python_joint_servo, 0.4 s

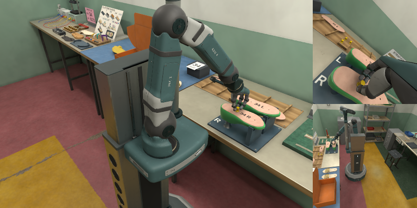R joints -81 1 136 6 0, 109 421 136, 0 0 -100, 16 99 0, 13, tips 15 31 124, 24 58 125, 6 60 125. Torso joints 540. Base. Camera 558 -409 748, -65 52 -55, 64 77 -4
arm.servo_j([-1.417, 0.009, 2.382, 0.105, 0.007])
arm.gripper.move(0.013)
arm.move_thumb(0.015, 0.031, 0.124)
arm.move_index(0.024, 0.058, 0.125)
arm.move_middle(0.006, 0.060, 0.125)
torso.move(0.540)
base.move(0.000, 0.000, 0.000)

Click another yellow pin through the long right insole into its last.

arm.servo_j([-1.478, -0.004, 2.331, 0.163, -0.003])
arm.gripper.move(0.025)
arm.move_thumb(0.015, 0.027, 0.124)
arm.move_index(0.024, 0.067, 0.125)
arm.move_middle(0.006, 0.067, 0.125)
